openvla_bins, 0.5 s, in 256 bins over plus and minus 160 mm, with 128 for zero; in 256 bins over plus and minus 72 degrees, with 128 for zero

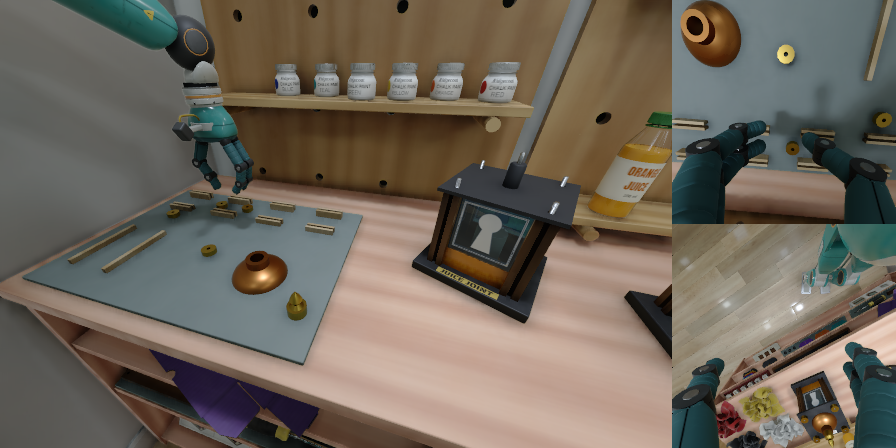R 345 50 -212, 0 85 53, -71 -38 60, 126, tips 0 -75 146, 12 74 147, -12 74 147. L -225 -84 513, 3 86 52, -96 -11 24, 38, tips 0 28 145, 12 -27 147, -12 -27 147. Base. Head 45 32. Camera 316, 0 -85 -53

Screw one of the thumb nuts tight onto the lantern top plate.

128 128 128 128 128 128 255 128 128 128 128 128 128 128 128 128 41 138 161 128 118 124 77 128 128 128 128 128 128 128 128 128 128 128 128 128 128
